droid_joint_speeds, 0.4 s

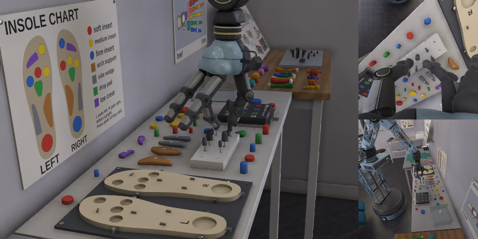R joints 12 41 17 110 -17 31 -56, 689 31 889, 2 5 -100, 32 95 5, 22, tips 0 -24 176, 30 125 157, 0 22 179, -30 124 157. Torso joints 543. Base. Camera 154 814 1210, 61 -72 -32, -77 -64 -3

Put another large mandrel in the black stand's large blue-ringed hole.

[0.00, 0.00, 0.00, 0.00, 0.00, 0.00, 0.00, 0.85, 0.000, 0.000, 0.000, 0.000, 0.000, 0.000, 0.000, 0.000, 0.000, 0.000, 0.000, 0.000, 0.000, 0.000, 0.000, 0.000]
